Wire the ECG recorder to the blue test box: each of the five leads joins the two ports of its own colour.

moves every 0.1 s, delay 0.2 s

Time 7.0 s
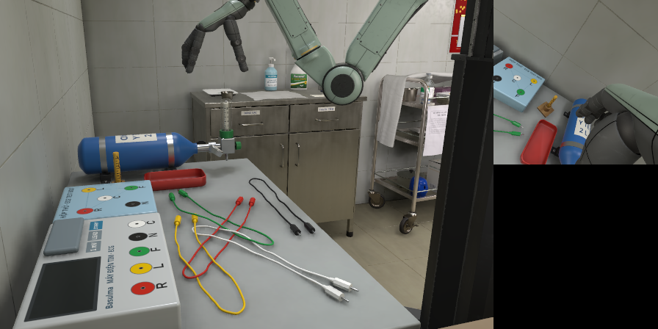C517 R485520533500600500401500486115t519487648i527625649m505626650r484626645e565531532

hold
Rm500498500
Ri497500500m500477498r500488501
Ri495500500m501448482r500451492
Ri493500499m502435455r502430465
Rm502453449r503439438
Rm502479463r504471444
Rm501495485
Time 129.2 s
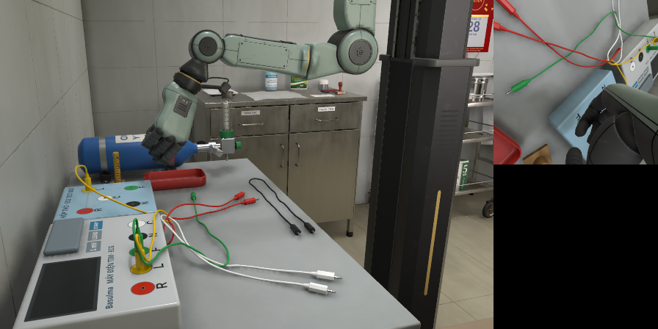C517 R451566496437567538513557419009t522536628i523577630m508553590r487548579e563511515

R508502502509489489500
R508502502509488489500
R507503503509488488500
R507503502509489488500
R507504502509489489500
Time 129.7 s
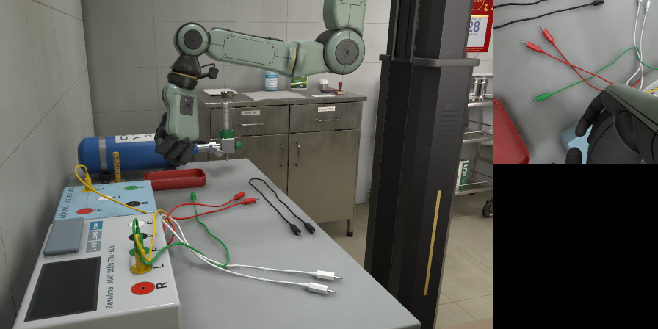C517 R456567497443574535543564436009t522536628i523577630m508553590r487548579e554511512

R507505501509488489500
R507505501508488489500
R507505501508489488500
R506506502509489488500
R505507501509488489500
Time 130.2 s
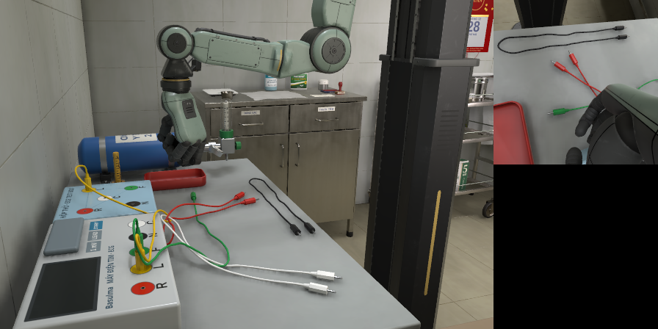C517 R460570498451580536569560459009t522536628i523577630m508553590r487548579e545509510

R505508500508488489500
R505508501508488489500
R505509501509488489500
R504510501509489489500
R504510500508489489500
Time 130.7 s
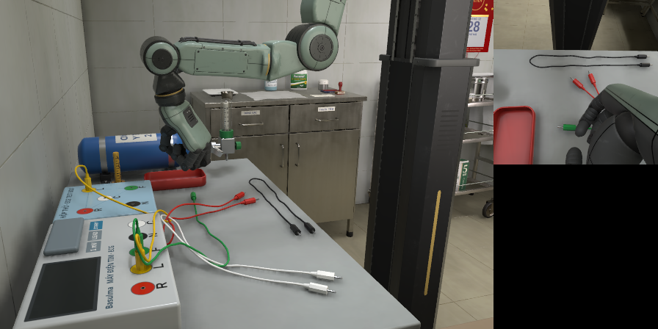C517 R464575499460583539587547487009t522536628i523577630m508553590r487548579e537508505

R503511500508488489500
R503512500509488489500
R502513500509488489500
R501514499508488489500
R501515499507489490500
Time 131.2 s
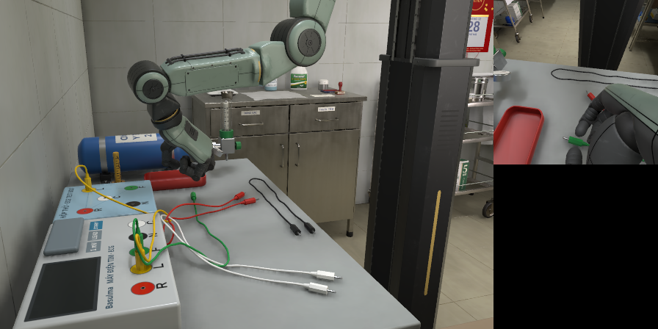C517 R466581500469584545595527515009t522536628i523577630m508553590r487548579e529504499

R501515499506490491500
R501514500504493494500
R501511500502497497500
R501507500
R500502500500500500500
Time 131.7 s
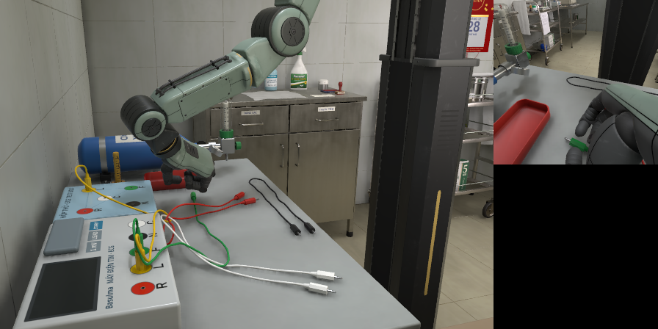C517 R467589500474583550594509534009t522536628i523577630m508553590r487548579e519499491

hold
hold
R507505502500501500500
R514511504
R511514503500501500500
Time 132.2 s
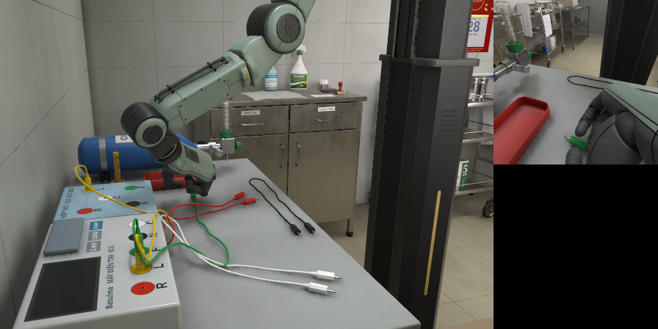C517 R468591500474583550594509534009t522536628i523577630m508553590r487548579e519499491

R503514501
R499512500
R499509500
R500505500
hold
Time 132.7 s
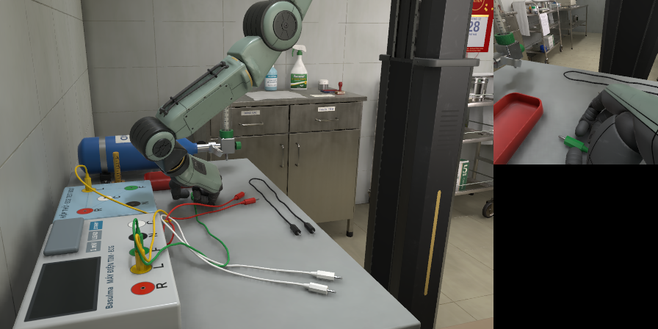C517 R471597501475582551594508533009t522536628i523577630m508553590r486548580e516496489

R500503500
Rr501501501
Rt500501500i500498500
Rt500504500i501495500
hold
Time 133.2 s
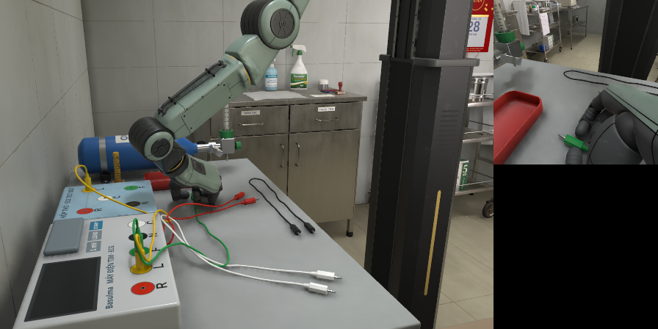C517 R471598501476584549594508533009t522536628i523576630m508553590r486548580e515496490

Ri501495500
Ri500495500
Rt500501500i500495500
Rt500502500i500495500
Rt500499500i500499499
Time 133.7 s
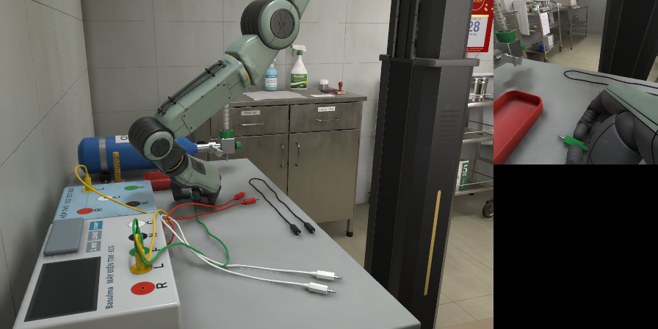C517 R471598501476584549594508533001t522540628i524569631m508553590r487548580e515496490

Rt501503498i501497497m500500498r500500498
Rt501507497i502494496m500499496r500500496
Rt501508496i501493496
R500499500t501509497i501492497m500500496r500500496
R499494500m500500496r500500497
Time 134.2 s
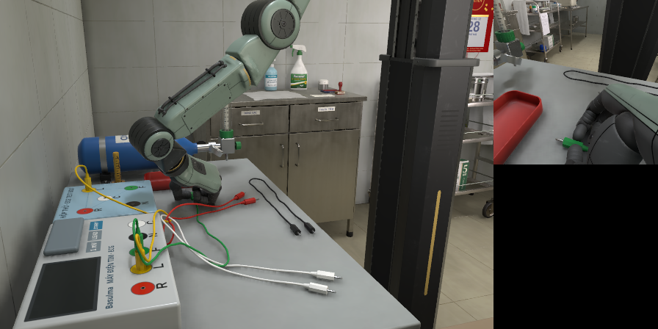C517 R471598501476584549594508533000t523541628i525568630m508552587r486548577e515496490

R499487501t500507497i501493497m500500496r500500497
R500484501t500504498i501495497m500500496r500501497
R502489501i501496497m500500496r500501497
R501496500t501505498i501495497m500500496r500501497
Rt501504498i501496498m500500496r500501497
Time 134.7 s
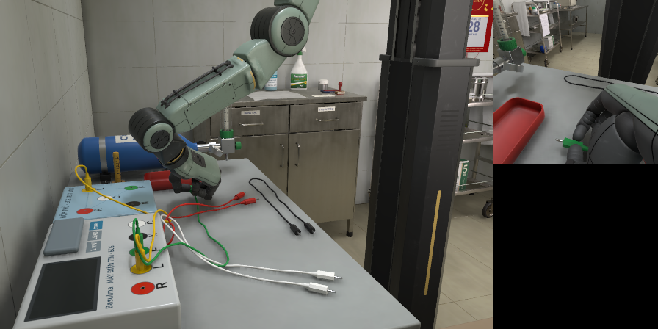C517 R471592501475583550594509533000t522541628i525568631m508552580r486549572e522500493

Rm500501498
Rm500502499r500501498
R500499500r500501499
R500493500t501506497i501494496
R500486500t501507497i501493496m500500499
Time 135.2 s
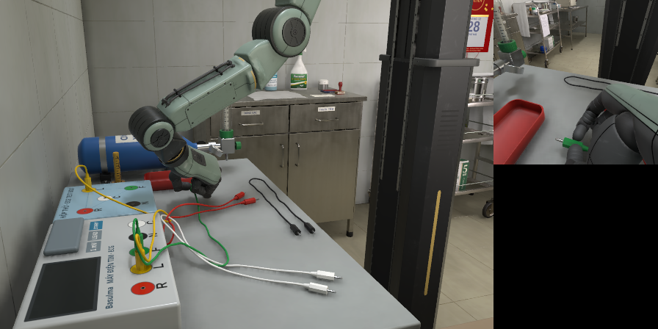C517 R471592501475583551594509533001t523541628i525568631m508554577r486551568e522500493

R499482499498504504500i501492496
R498480499496508508500t501508497
R498481500495510511500t501510496i502490495
R499484500494512513500t501512495i502489494r500501499
R499486499494512513500t501513494i502487493
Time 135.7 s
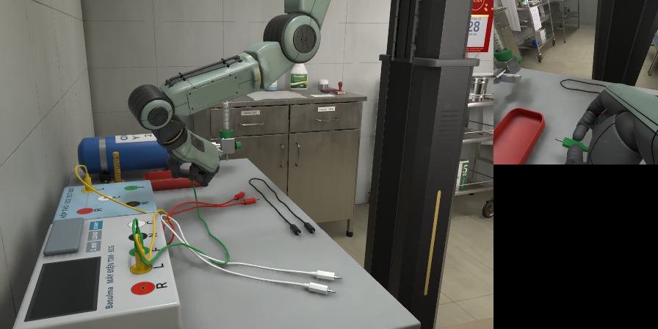C517 R470582500471582549595521522000t523541629i524567631m508554576r486551568e530504498

R497487499494512513500t502515493i503486492
R497489498494512513500t502516491i503484490
R497489498494512512500
R497489498494512512500t502515492
R497490498494512513500
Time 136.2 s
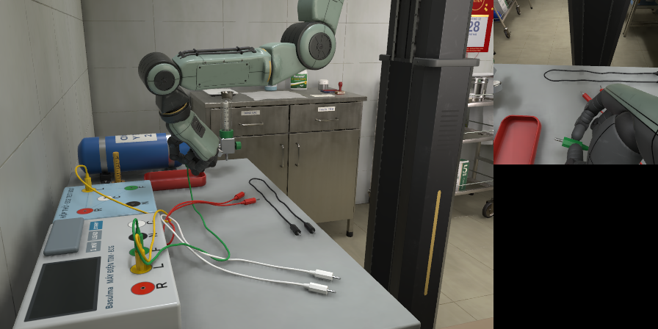C517 R468575499462580547589545496000t522542628i528567632m508554576r486552567e539508504

R497491498494512513500
R497492498494512513500
R496492497494512513500
R496493497494511513500
R495493497494511513500
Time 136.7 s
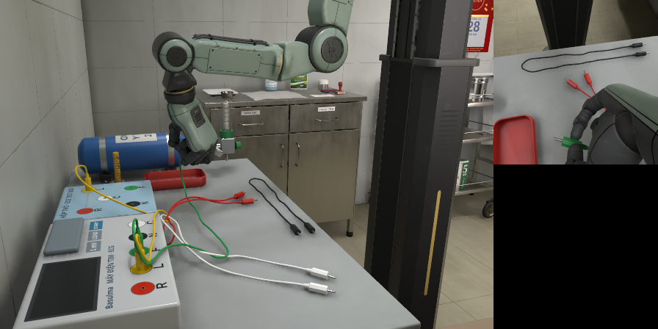C517 R466570498454575548571563470000t522542628i528567632m508554576r486552567e547510508

R494494496494512513500
R494495496494512513500t503514493i500485490
R494496495494511513500t502511495i499487492
R493496495494511513500t502507497i499491495m500501499
R493497495494512513500i502492495
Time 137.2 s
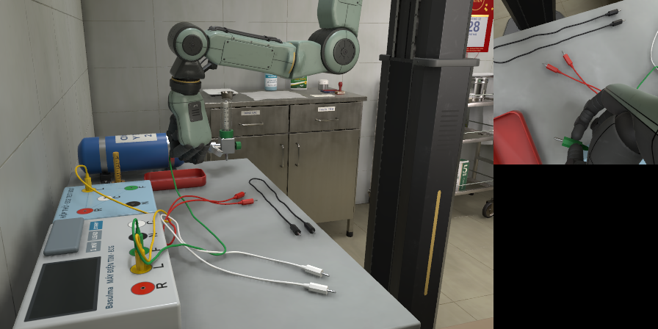C517 R462566496447568551545573449000t523542629i524567631m508554576r486552567e554511511

R493498495493512513500i502493496
R492499495493511513500i502492495
R492500495494511513500t502509495i502490494
R493500495494511513500t502508497i501492495
R492500494494511513500t502509496i501490494
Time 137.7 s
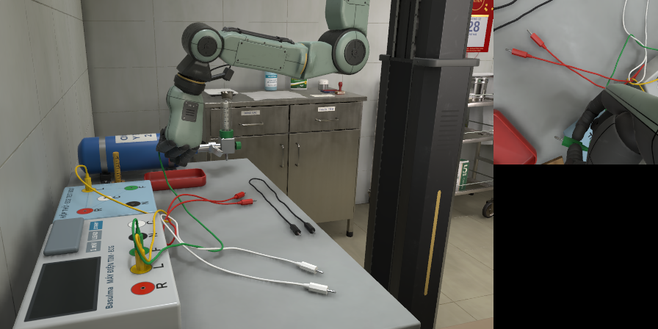C517 R458565493444561556512573433000t523542629i525567632m508555575r486552567e560511514

R492500494494512513500t501511495i501489493
R492501495494512513500t501509496i501490494
R492501494494511513500t501511495i502489493
R491501494494511513500t502513494i503488492
R491500495494511513500t501515492i503485491m500499501
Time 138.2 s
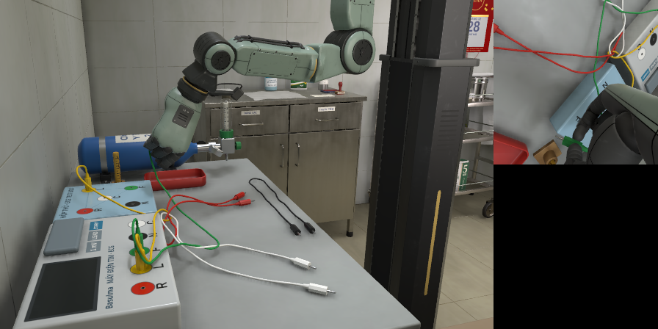C517 R453565490444553563478564427000t523542629i524567631m508555575r486552567e564511515

R492501495494510512500t501514493i503486492
R492501494494510512500t501515493i501485491
R492500494495510511500t501513494i500486492
R492500495495509511500t501509496i499489494m500501499
R492500495495509511500t501508497i499491495
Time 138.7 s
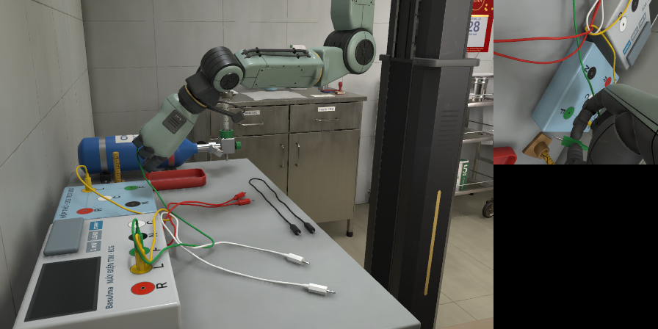C517 R448565487446548569450548428000t523542629i527567632m508554576r486552567e563511515

R492500495495509510500t501509496i500490494
R492500495495509510500
R492501495495509510500t501508496i502490495
R491501494495509510500m500499501
R490500494495509510500
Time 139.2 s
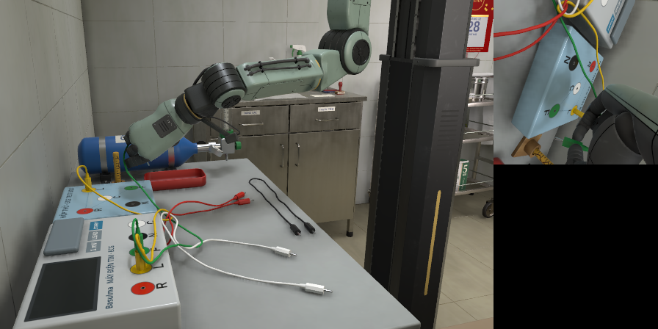C517 R444565485450544574430529435000t522542629i524567632m508555575r486552567e560511513

R490501494495509510500t501509496
R490503494495509510500
R491507495495509509500
R494510496496508508500t501510495i501489493
R496512497497505506500t502512494i502487492
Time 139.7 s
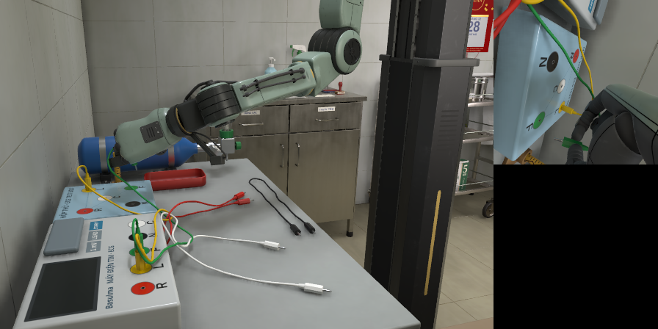C517 R439567482455542579415509447000t522542629i525567632m508554576r486552567e552510506

R498512499498503504500t502511495i502488493
R500508500t501509496i501490494m500501499
hold
hold
hold
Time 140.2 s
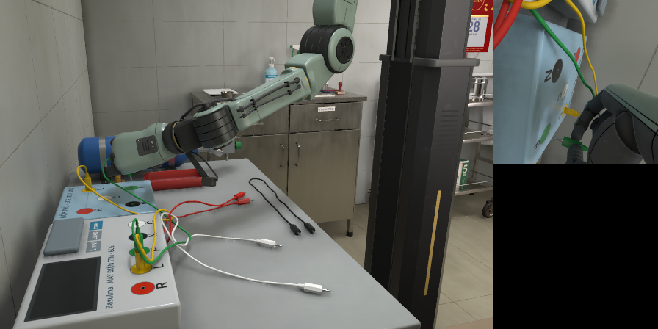C517 R438571481457541580412502452000t522542629i525567632m508555575r486552567e548509503

hold
hold
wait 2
R500500500500501500500
hold
hold
